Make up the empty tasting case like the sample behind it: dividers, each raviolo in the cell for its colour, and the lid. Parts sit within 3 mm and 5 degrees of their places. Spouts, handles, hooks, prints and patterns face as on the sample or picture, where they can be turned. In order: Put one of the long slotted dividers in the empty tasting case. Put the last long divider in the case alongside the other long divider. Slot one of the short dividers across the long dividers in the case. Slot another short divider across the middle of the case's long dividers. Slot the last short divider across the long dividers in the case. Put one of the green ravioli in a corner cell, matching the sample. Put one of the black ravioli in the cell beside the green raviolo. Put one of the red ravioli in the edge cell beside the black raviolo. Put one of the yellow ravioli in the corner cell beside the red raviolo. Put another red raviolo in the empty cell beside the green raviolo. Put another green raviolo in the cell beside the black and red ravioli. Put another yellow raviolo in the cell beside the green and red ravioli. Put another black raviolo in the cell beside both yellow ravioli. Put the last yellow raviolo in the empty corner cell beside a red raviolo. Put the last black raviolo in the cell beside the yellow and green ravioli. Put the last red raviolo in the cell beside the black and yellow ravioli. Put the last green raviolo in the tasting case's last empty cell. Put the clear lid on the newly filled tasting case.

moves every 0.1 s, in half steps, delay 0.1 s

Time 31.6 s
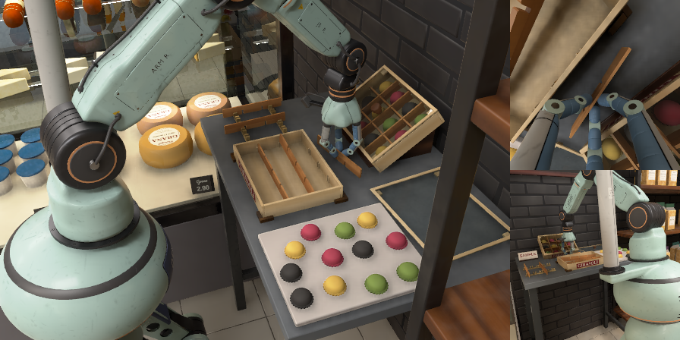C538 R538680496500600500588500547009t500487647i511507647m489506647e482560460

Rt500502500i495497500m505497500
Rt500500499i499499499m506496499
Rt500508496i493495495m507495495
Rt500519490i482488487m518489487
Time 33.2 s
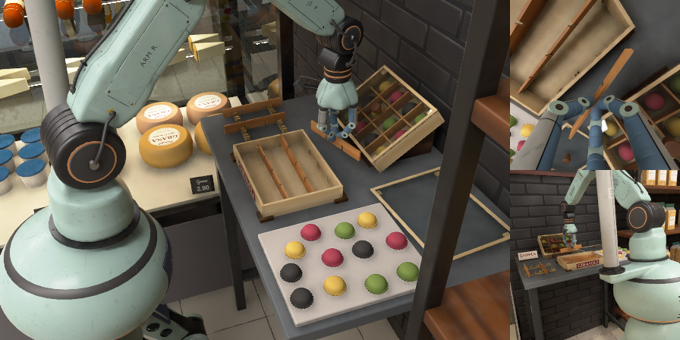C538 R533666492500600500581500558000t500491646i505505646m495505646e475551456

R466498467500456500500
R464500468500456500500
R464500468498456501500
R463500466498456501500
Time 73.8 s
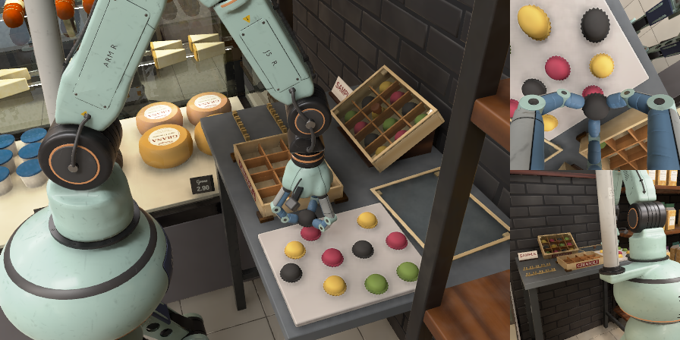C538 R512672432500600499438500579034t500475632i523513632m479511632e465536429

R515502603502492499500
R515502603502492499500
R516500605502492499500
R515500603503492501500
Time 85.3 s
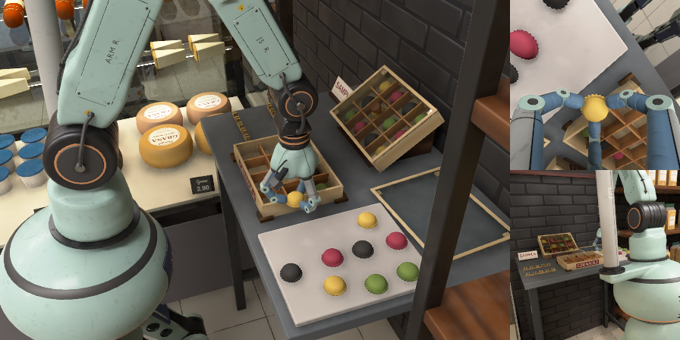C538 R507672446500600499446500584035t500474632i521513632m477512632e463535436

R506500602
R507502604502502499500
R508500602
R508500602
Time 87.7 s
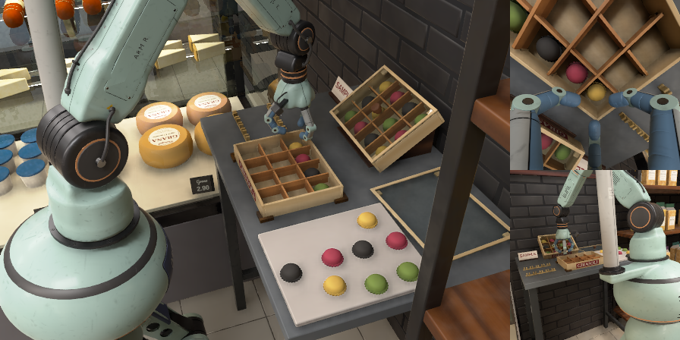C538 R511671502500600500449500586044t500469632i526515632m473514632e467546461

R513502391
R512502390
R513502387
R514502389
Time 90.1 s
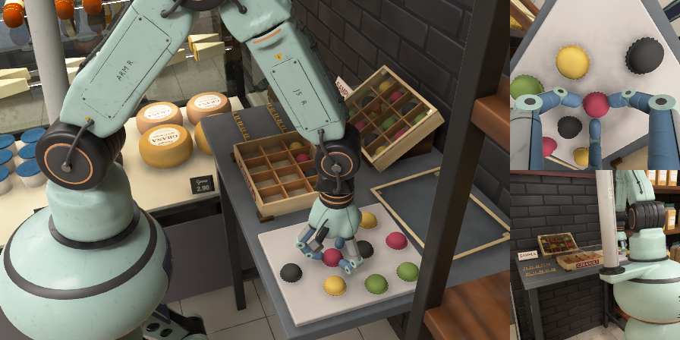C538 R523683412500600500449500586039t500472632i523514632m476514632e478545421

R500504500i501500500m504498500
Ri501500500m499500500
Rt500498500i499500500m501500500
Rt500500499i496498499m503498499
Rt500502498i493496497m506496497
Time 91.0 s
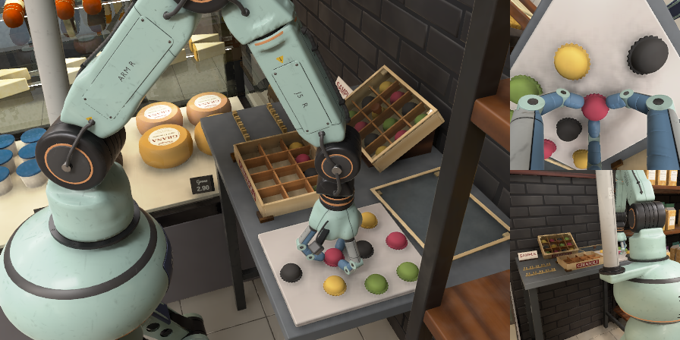C538 R523683412500600500449500586034t500475632i522513632m478511632e478546421

R499462503
R497454512500498500500
R488462542500490500500
R478476573500480500500
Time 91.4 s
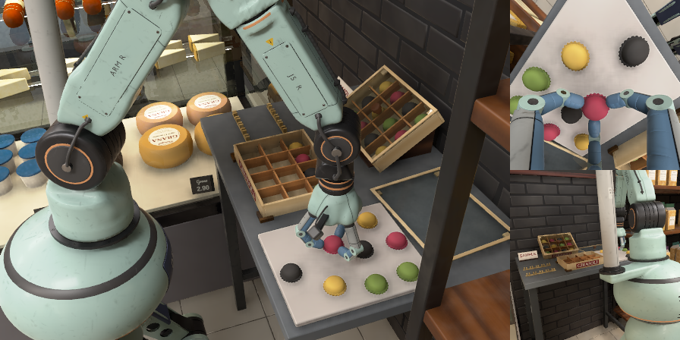C538 R523674415500600500448500585034t500475632i522513633m478511632e473541422

R473490588500468500500
R473498593501462502500
R473500593501458502500t500503498i494496497m506498497
R473500593503458501500t500504498i494495496m507498497
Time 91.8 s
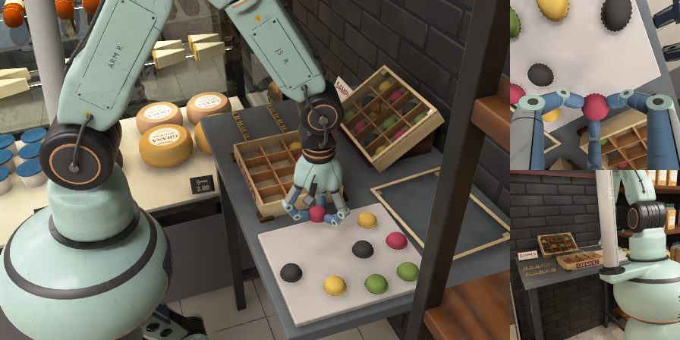C538 R517672434500600499428500570034t500475632i522513633m478511632e468538430

R473500593502460499500i493495496m508498496
R472502589500460500500
R477508576501458502500i494496496m506498497
R484516557503460501500i493495496m507498497
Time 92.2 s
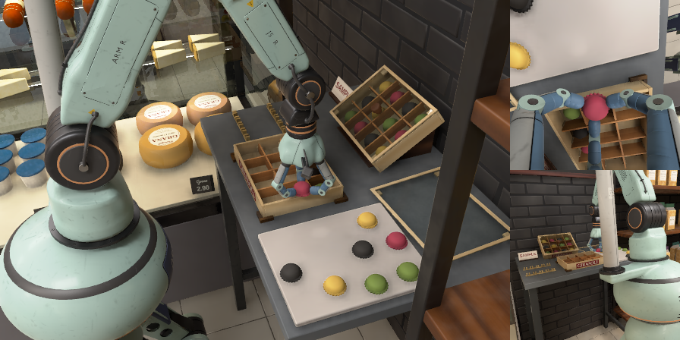C538 R510673454500600499410501543034t500475632i522513633m478512632e465537438

R490520533502472499500
R495522513500482500500t500503498i495496497m505499497
R499514503
R502504499503498501500m505499498
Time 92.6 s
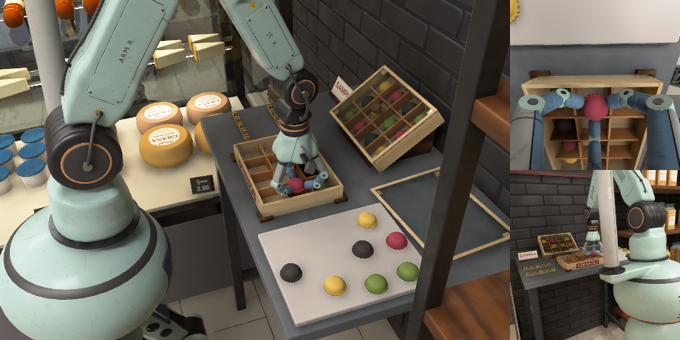C538 R508677460500600499403500525034t500474632i522512632m478512632e467539443

hold
R500500500
hold
hold
R503506501t500501500i498498499m503500499
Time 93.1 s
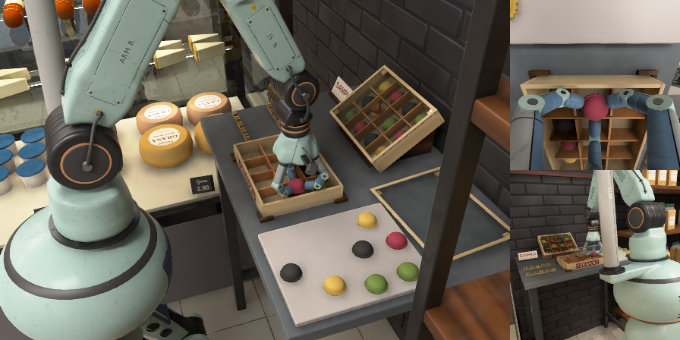C538 R509677460500600500403500525034t500474632i522512632m478512632e467540443

R503510501t500500501i499500500m501500500
R503508501t500498500i502501500m498501500
R500496500t500495500i504503500m496502500
R500470500m496502500
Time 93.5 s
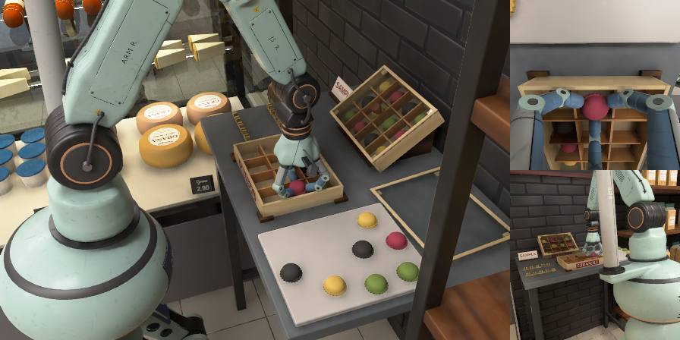C538 R509678460500600500403500525035t500474633i523512633m478512633e469541443

R502450495m496502500
R515464465499506498500m498502500
R530490434500512500500
R541500414500516500500
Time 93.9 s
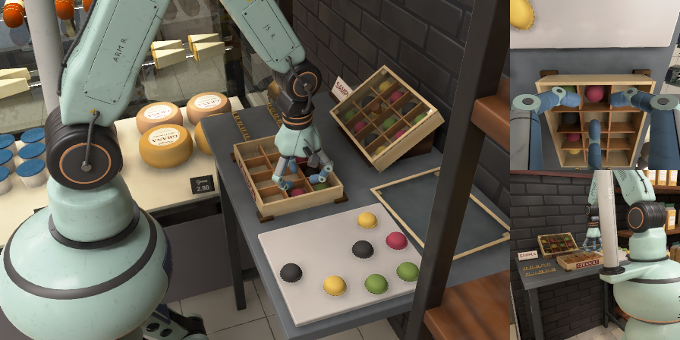C538 R510671457501600500404500527044t500469632i526515633m474514633e464537440

R545502408498518501500
R543502409498520501500
R541502410500522500500
R544502406499522498500
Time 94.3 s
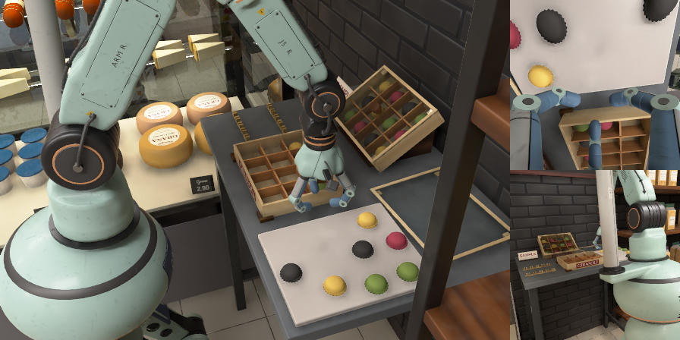C538 R520671438500600500408499539045t500469632i526515633m474515633e468539432

R544502406497520499500
R543502409498520501500
R543502409499520498500
R543502409499520498500
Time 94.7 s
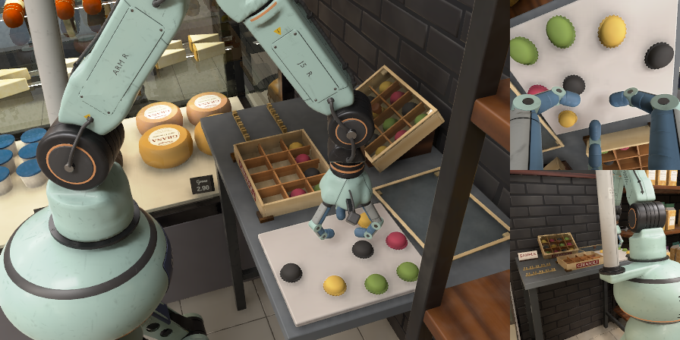C538 R529672418499600501416499554045t500469632i526515633m474515633e474542423

R540502412498522501500
R537510425498522501500
R529518441497520499500
R516524467499514498500
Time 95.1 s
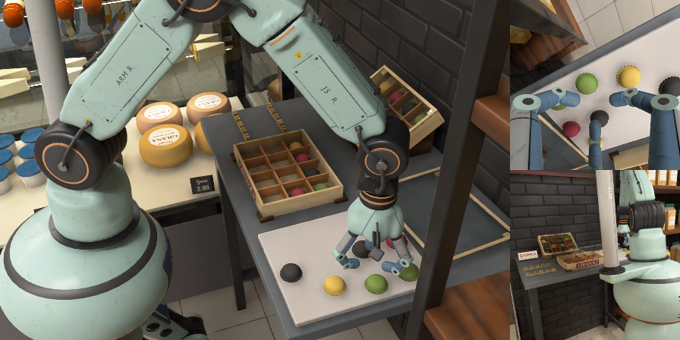C538 R538673399499600501426499567045t500469632i526515633m474515633e480548414

R505524487499508498500
R501514497
hold
R501500502500500500500
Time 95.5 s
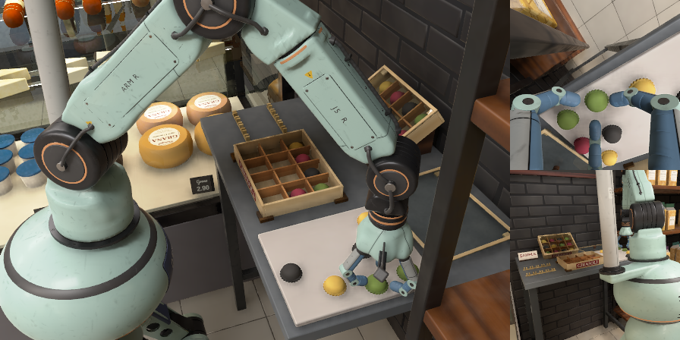C538 R541677394500600500431500572045t500469632i526515633m474515633e483552412

hold
R501504502t500503500i495498500m504497500
R501520506
R501536508i496497500m504498500
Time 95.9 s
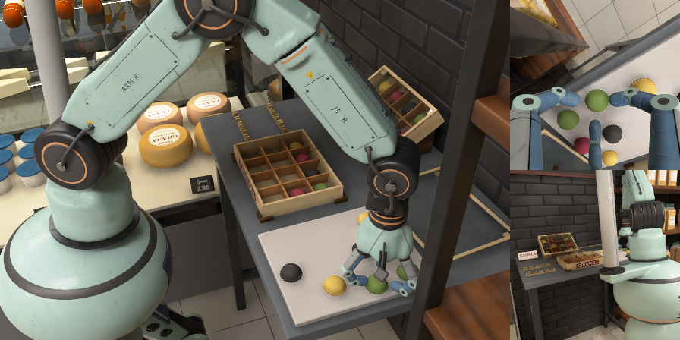C538 R541678394500600500431500572044t500470632i526515633m474515633e483552412

R501532506t500505500i496497500m504498500
R501514502t500505500i496497500m504498500
R500504500i499500500m500501500
Rt500499500i498499499m501499499
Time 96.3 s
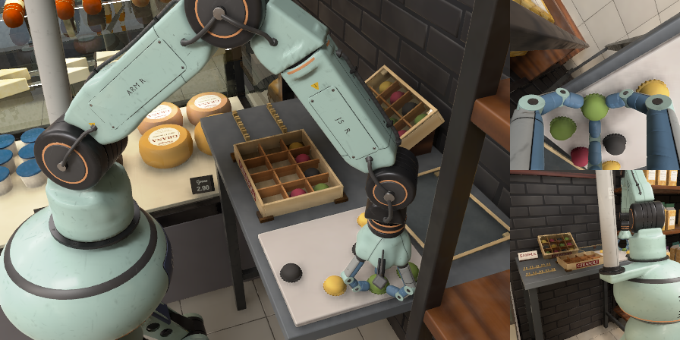C538 R541683395500600500431500572034t500474633i522512633m478512633e486555412

R500504500t500501498i495497497m504498497
Rt500503498i493496496m507496497
Rt500505498i492496496m508496497
R500498500t500505498
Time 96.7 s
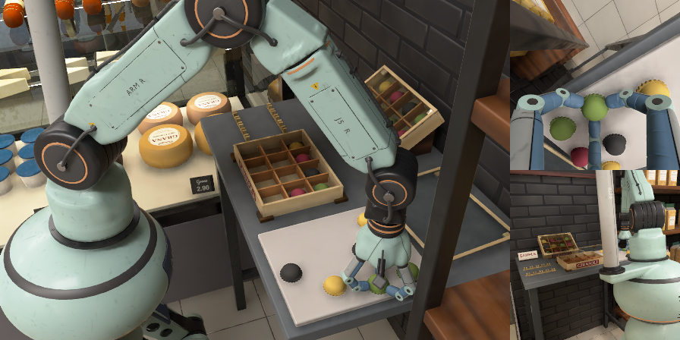C538 R541683395500600500431500572034t500474632i521512632m478512632e486555412

R500494500
R500486500m508497496
R500476500t500503498i495496497m506499497
R497462503
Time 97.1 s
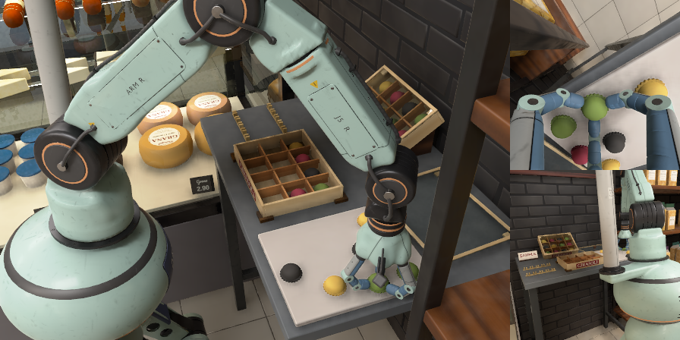C538 R541682396500600500431500572034t500474632i521512632m478511633e486554412

R493452514500502500500
R482462543
R467480574500504500500
R461492589500506500500
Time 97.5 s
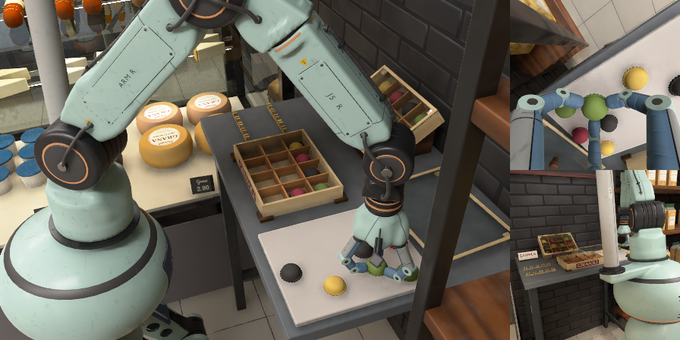C538 R539673400500600500431500573034t500474632i521512632m478511633e480548415

R458496593501506502500m507499497
R458500593501506502500
R460500592500508500500t500504498i494495497m508498496
R460500592500508500500i493495497
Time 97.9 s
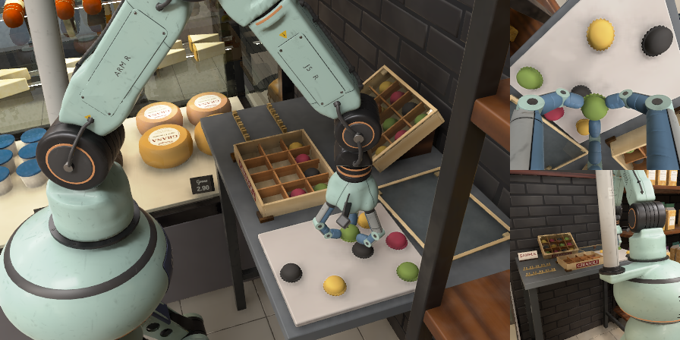C538 R530672420500600500435500576034t500474632i521512632m479512633e474542425

R460500592503508501500t500505498i493495496m508497496
R458500593503508501500
R458500593501506502500
R458500593500506500500
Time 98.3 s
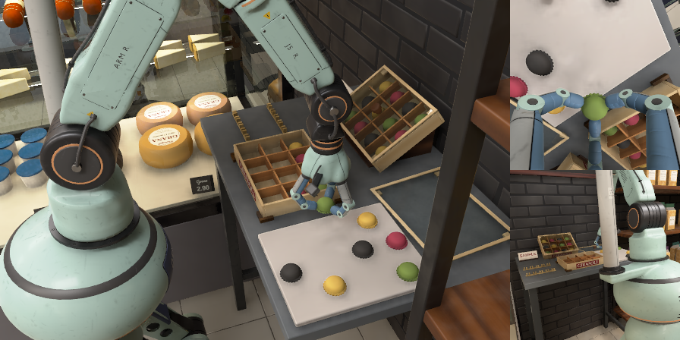C538 R520672440500600500440500580034t500474632i521512633m479512632e469539433

R460500592502508499500
R460500592503508501500
R460502588501508502500
R466508576501508502500
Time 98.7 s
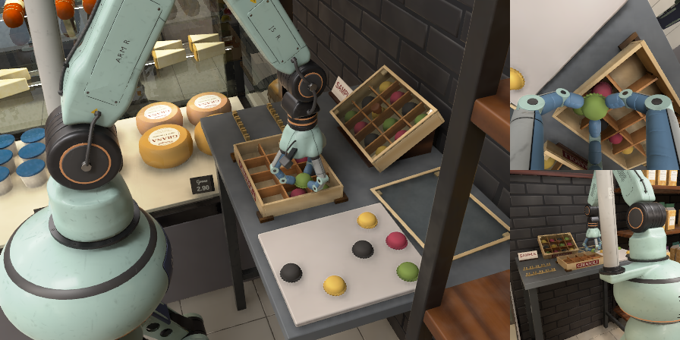C538 R511672461500600500444501583034t500474632i521512633m479512632e465538442

R473516562503506501500
R485522535502504499500
R495522513502504499500
R499514503
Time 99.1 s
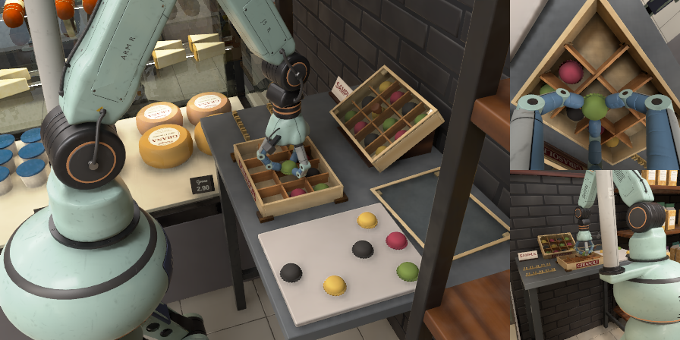C538 R505675474500600499448501586034t500474632i521512633m479512632e465540449

hold
R500500500
hold
R500502500t500504498i495496497m506497497
R500506500t500501499i498498499m502499499
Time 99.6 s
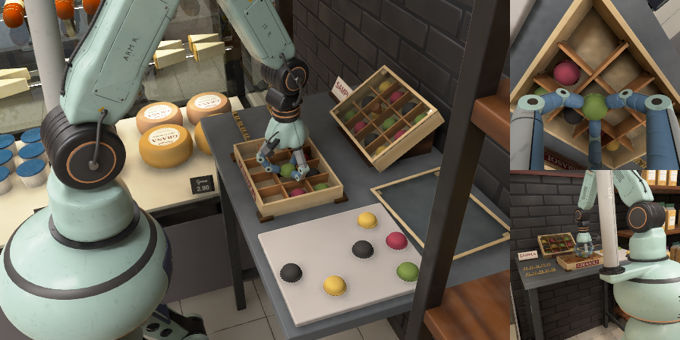C538 R505677475500600500449500586034t500474632i521512633m479512632e466541449

R500508500t500499500i501501500m499501500
R500506500t500496500i503502500m497502500
R500498500t500494501i505503500m495503500
R499472498t500496500i505503500
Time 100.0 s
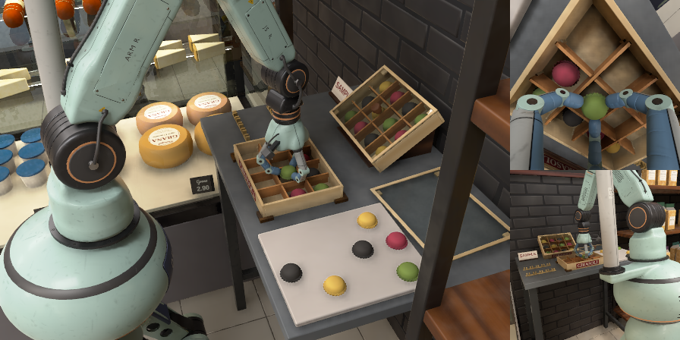C538 R505678475500600500449500586036t500473632i522512633m478513632e467541450

R499450494
R506462460
R516488423
R524500400
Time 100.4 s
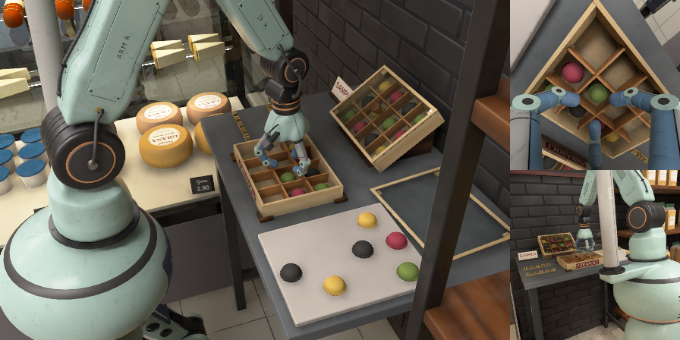C538 R505671471501600500449500586045t500469632i527515633m474515633e462537446

R523502394
R522502392498500501500
R522502392
R522502392
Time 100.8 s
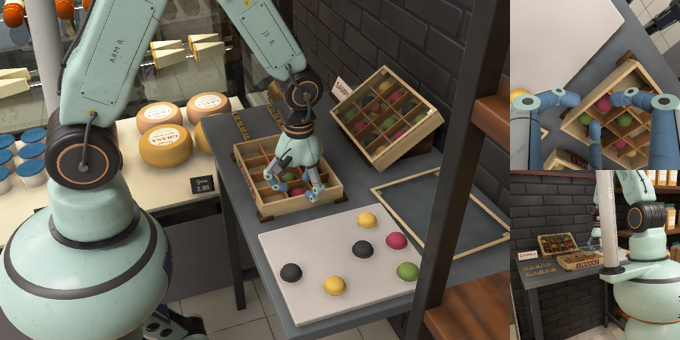C538 R510671448500600501449499586045t500469632i527515633m474515633e464536436

R524502391
R522502392
R521502390
R524502391
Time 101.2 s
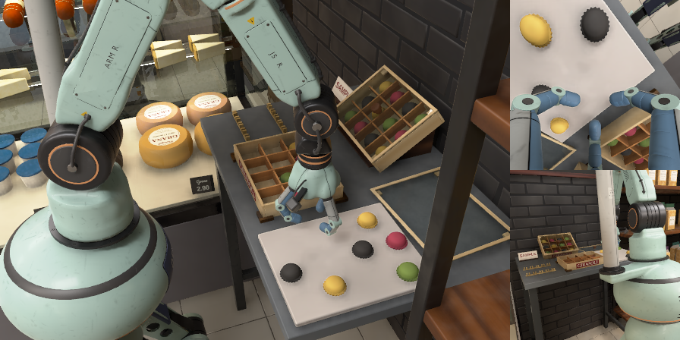C538 R515672425500600501449499586045t500469632i527515633m474515633e467537427

R524502395
R520510406
R514518424
R510524454
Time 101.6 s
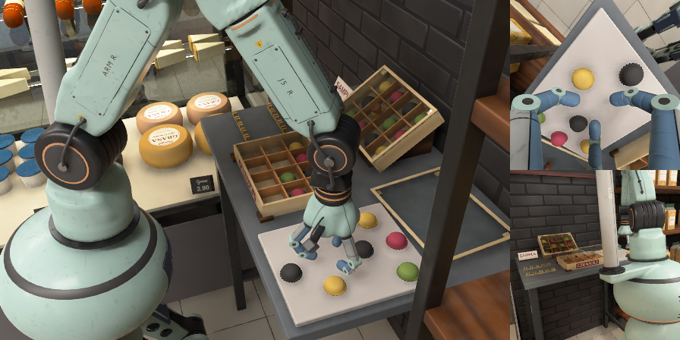C538 R520673402500600501449499586045t500469632i527515633m474515633e471540417

R505526481
R502516495
hold
R501500502
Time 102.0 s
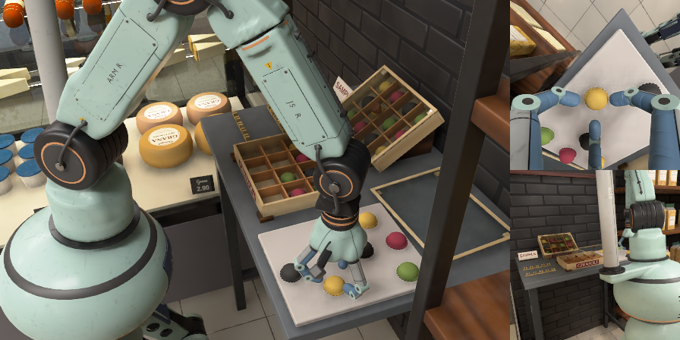C538 R522678395500600500449500586045t500469632i527515633m474515633e475544413

hold
hold
hold
R498520501t500504500i495498500m504498500
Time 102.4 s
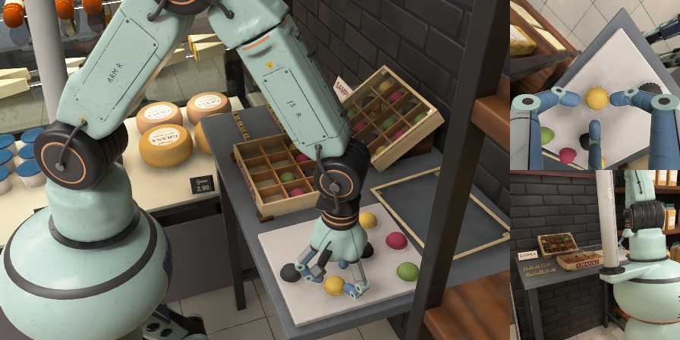C538 R522678395500600500449500586045t500469632i527515633m474515633e475544413

R498538501
R501532502i495497500m504498500
R503514501t500505500i495497499m504498500
Ri500499500m504498500
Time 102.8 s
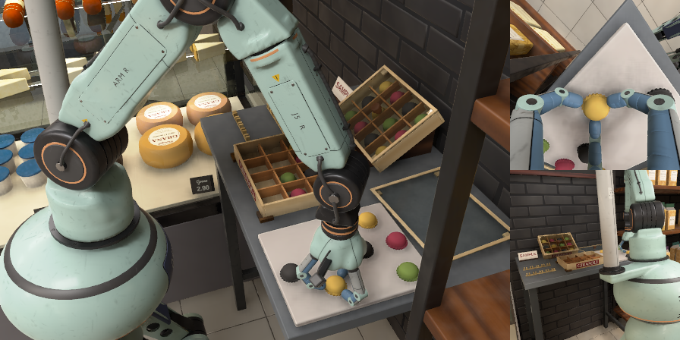C538 R522683396500600500449500586037t500473632i523513633m477513632e478547412

Rt500504500m499500500
Rt500499499i498499499m501499499
Rt500501499i495498498m504498498
Rt500503497i492496496m508496496
R499498498t500504498i492496496m508496496
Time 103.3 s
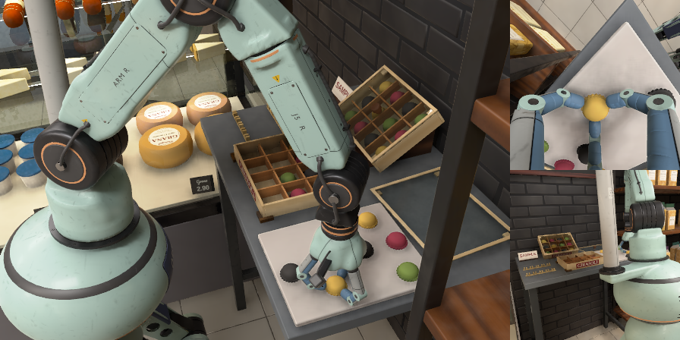C538 R522683396500600500449500586034t500475632i522512632m478512632e478547412

R499494498
R500486500
R499476503m507495496
R499460507t500503499i494498498m505497498
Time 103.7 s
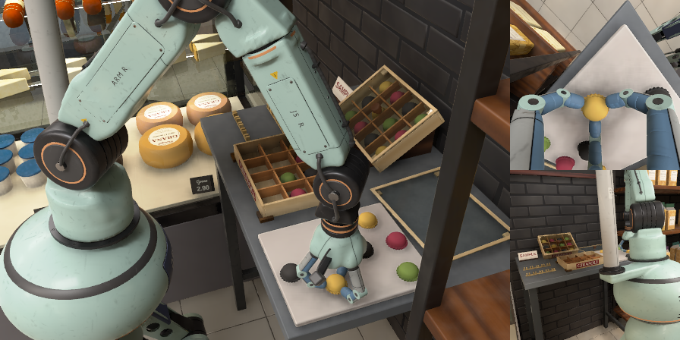C538 R522681395500600500449500586034t500475632i522512632m479513632e477546412

R495448519
R487460554
R482482587
R479494606
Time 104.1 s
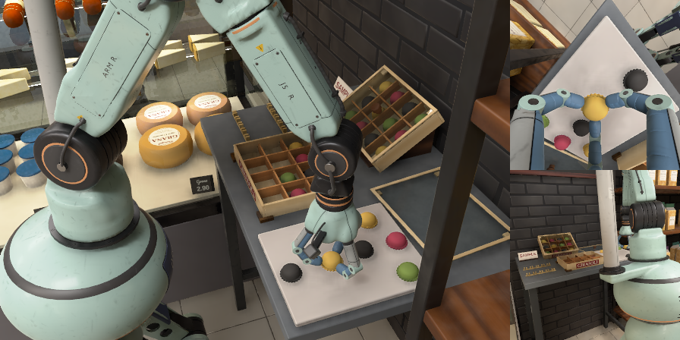C538 R520673404500600500449500586034t500475632i522512633m478513633e471540417

R476498609
R477500606
R477502606i493497496m506495496
R477500606t500504498i492497496m507495496
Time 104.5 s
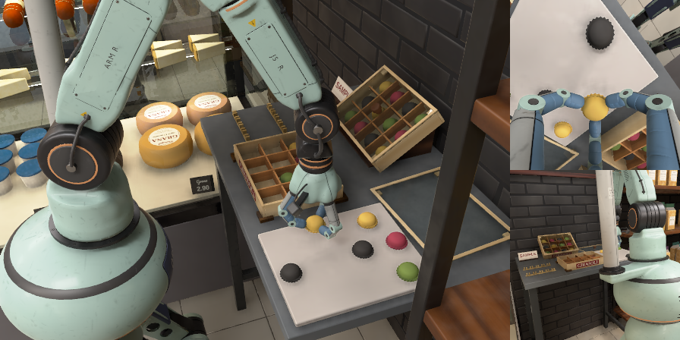C538 R515672427500600499449501586034t500475632i522512633m478513633e467537427

R477500606
R477500606
R478500608
R478500608
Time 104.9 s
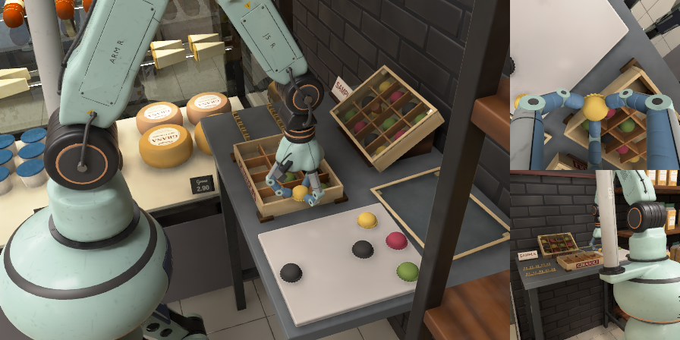C538 R509672451500600499449501586034t500475632i522512632m478512633e464536437

R477502606
R477502606
R476500605
R479506592
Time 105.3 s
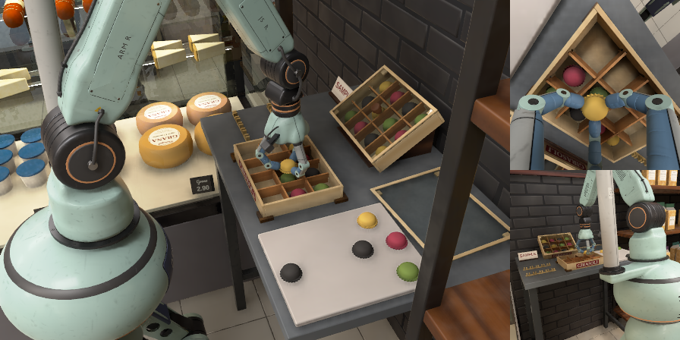C538 R504672475500600499449501586034t500475632i522512632m478512633e463538447

R484514577
R491520548i493498497m506495497
R497524519i493497496m506495496
R500518504i493498497m506495497
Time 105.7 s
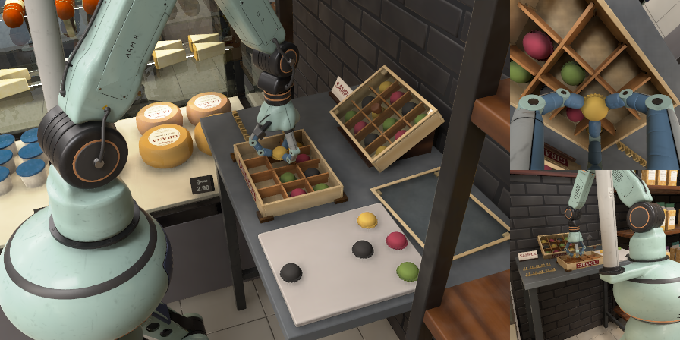C538 R501676488500600499449500586034t500475632i521512632m478512633e463541455

R500506500t500503498i495498497m505496497
hold
Ri495498498
Rt500502499i496499499m504497498
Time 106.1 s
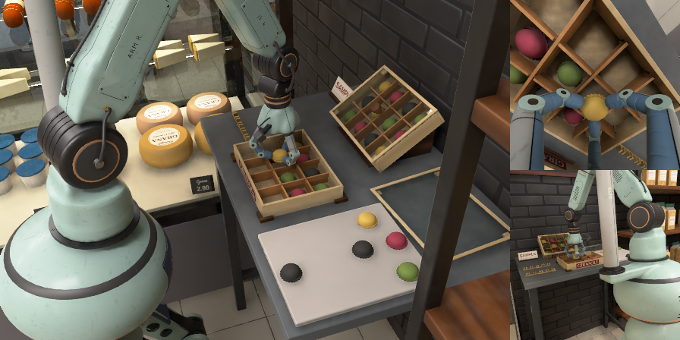C538 R501677489500600500449500586034t500474632i521512632m478512633e465542456

R501506497t500501500i499500500m501499500
R500510496t500499500i501501500m499501500
Rt500497500i503502500m497502500
R500496500t500494501i505503500m496503500
